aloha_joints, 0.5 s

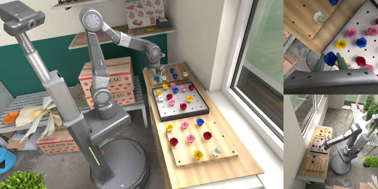R joints 12 17 102 4 54 -29, 429 -135 137, 12 3 -99, 26 -97 0, 35. Torso joints 456. Base. Camera -156 -852 751, 41 67 -62, 79 -60 -12
[0.213, 0.295, 1.789, 0.065, 0.949, -0.513, 0.32, 0.456, 0.000, 0.000, 0.000]

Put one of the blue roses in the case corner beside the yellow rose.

[0.238, 0.316, 1.842, 0.066, 0.879, -0.542, 0.30, 0.456, 0.000, 0.000, 0.000]
